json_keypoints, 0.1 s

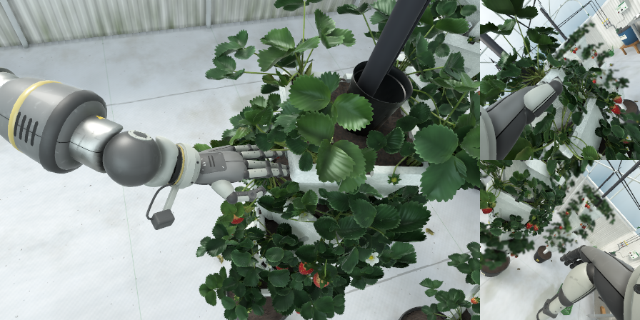R 494 -99 128, 0 0 -100, 100 0 0, 81, tips 13 -10 103, 18 89 104, 3 90 105, -11 90 102, -24 88 86. L 634 191 133, 38 -2 -92, -92 3 -39, 32, tips 46 -76 57, 20 -120 81, 6 -122 93, -14 -126 76, -32 -104 71. Camera 504 -72 644, 23 52 -82, 95 -29 9
{"right": {"points": [493.7, -99.3, 248.2, 443.5, -99.3, 128.2, 544.1, -99.4, 128.2], "thumb": [12.5, -10.4, 103.3], "index": [17.8, 89.0, 104.3], "middle": [3.3, 89.6, 105.3], "ring": [-10.5, 89.9, 102.2], "little": [-23.7, 87.8, 85.8]}, "left": {"points": [587.6, 193.2, 243.4, 609.7, 192.0, 122.6, 658.0, 190.4, 142.8], "thumb": [46.4, -76.3, 56.9], "index": [20.5, -120.2, 81.4], "middle": [6.0, -122.2, 93.2], "ring": [-14.1, -126.1, 76.4], "little": [-32.4, -103.9, 71.1]}}

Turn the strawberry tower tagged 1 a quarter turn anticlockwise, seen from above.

{"right": {"points": [494.6, -100.0, 247.9, 444.3, -99.9, 127.9, 544.9, -100.0, 127.9]}, "left": {"points": [599.0, 165.5, 243.1, 618.7, 165.7, 121.6, 669.9, 165.7, 142.4], "thumb": [45.7, -76.0, 56.9], "index": [22.4, -120.9, 81.5], "middle": [15.9, -129.4, 83.4], "ring": [-17.2, -129.5, 70.0], "little": [-32.9, -104.0, 70.7]}}
